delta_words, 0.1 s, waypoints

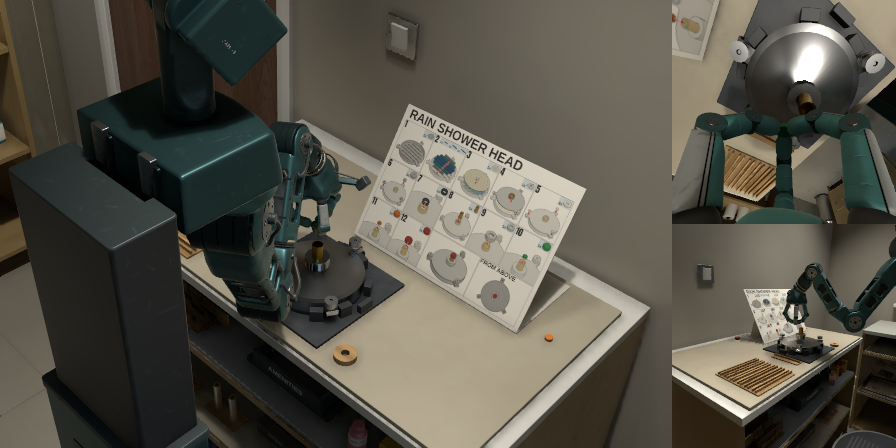R -10 1035 1331, 0 100 1, -65 1 -76, 11, tips 0 -14 136, 12 7 136, -12 7 136. Base. Camera 1171, 2 61 79, 100 -3 0

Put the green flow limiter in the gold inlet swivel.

R right 7 up 3 near 20 tipnear 1 ccw 1 close 11t500501500i498499498m502499498 B500500500
